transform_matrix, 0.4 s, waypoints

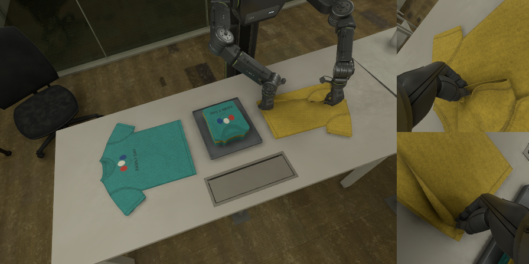R 521 -149 24, -64 4 -77, 76 -4 -64, 0, tips 12 34 104, 18 42 105, 5 42 106, -11 38 102, -23 40 92. L 631 142 25, -42 1 -91, -91 0 42, 0, tips 12 -36 104, 18 -43 106, 3 -42 105, -10 -38 103, -23 -40 92. Base. Camera 1195 -648 997, -54 10 -83, 31 94 -10
right matrix: 0.061 0.764 -0.642 0.521 0.998 -0.045 0.042 -0.149 0.003 -0.644 -0.765 0.024; gripper: 0.000; thumb: 0.012 0.034 0.104; index: 0.018 0.042 0.105; middle: 0.005 0.042 0.106; ring: -0.011 0.038 0.102; little: -0.023 0.040 0.092
left matrix: -0.006 -0.906 -0.422 0.631 -1.000 0.004 0.006 0.142 -0.004 0.422 -0.906 0.025; gripper: 0.000; thumb: 0.012 -0.036 0.104; index: 0.018 -0.043 0.106; middle: 0.003 -0.042 0.105; ring: -0.010 -0.038 0.103; little: -0.023 -0.040 0.092
base: 0.000 0.000 0.000

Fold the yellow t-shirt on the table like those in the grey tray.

right matrix: 0.061 0.767 -0.639 0.525 0.998 -0.047 0.040 -0.150 0.001 -0.640 -0.768 0.028; gripper: 0.042; thumb: 0.013 0.010 0.104; index: 0.018 0.068 0.105; middle: 0.004 0.066 0.105; ring: -0.012 0.066 0.103; little: -0.023 0.064 0.093
left matrix: -0.005 -0.909 -0.418 0.633 -1.000 0.003 0.006 0.142 -0.004 0.418 -0.909 0.028; gripper: 0.042; thumb: 0.013 -0.010 0.104; index: 0.018 -0.068 0.105; middle: 0.004 -0.066 0.105; ring: -0.010 -0.062 0.102; little: -0.024 -0.067 0.092
